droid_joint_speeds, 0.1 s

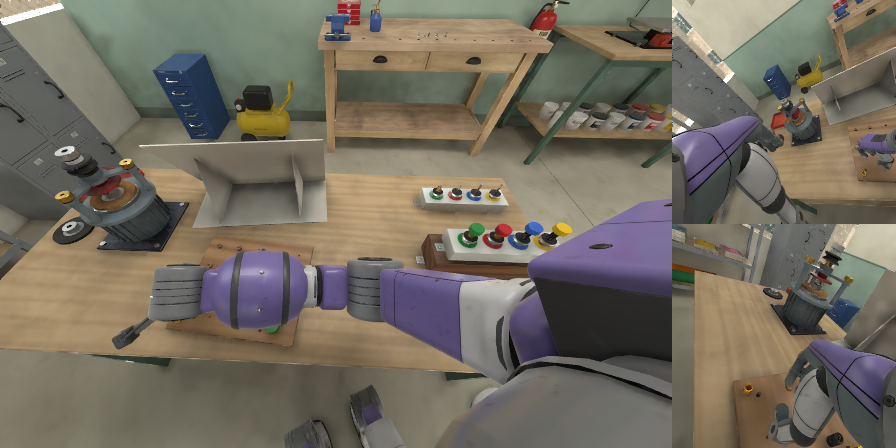R joints 59 -4 -69 89 7 -76 59, 425 200 63, -5 15 -99, 95 32 0, 15, tips 17 26 106, 18 68 108, 6 44 74, -10 40 66. L joints 81 116 -30 128 106 -69 23, 339 383 429, 0 0 -100, -100 0 0, 96, tips 15 12 123, 21 -106 124, 4 -106 125, -12 -107 122. Torso joints 450. Base. Head -24 53. Camera 146 -30 566, 55 -25 -80, -41 -91 0

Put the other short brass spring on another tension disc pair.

[0.28, -0.21, -0.46, -0.47, 0.14, 0.26, 0.45, 0.84, 0.000, 0.000, 0.000, 0.000, 0.000, 0.000, 0.000, 0.000, 0.000, 0.000, 0.000, 0.000, 0.00, 0.00, 0.00, 0.00, 0.00, 0.00, 0.00, 0.00, 0.000, 0.000, 0.000, 0.000, 0.000, 0.000, 0.000, 0.000, 0.000, 0.000, 0.000, 0.000, 0.000, 0.000, 0.000, 0.00, 0.00, 0.00]
